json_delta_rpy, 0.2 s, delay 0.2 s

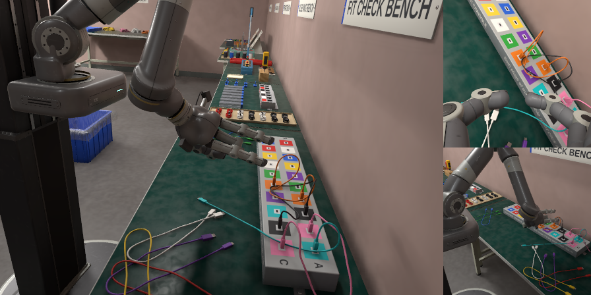R 542 -31 924, 54 48 -69, 83 -42 36, 22, tips 0 -23 158, 30 125 157, 0 22 160, -30 125 156. Base. Camera 688 -799 1280, -20 90 -39, 97 24 6

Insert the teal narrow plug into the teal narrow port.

{"arm": {"position": {"x": -16.3, "y": 5.8, "z": -8.2}, "rotation": {"roll": 0.8, "pitch": 1.5, "yaw": 14.8}}}
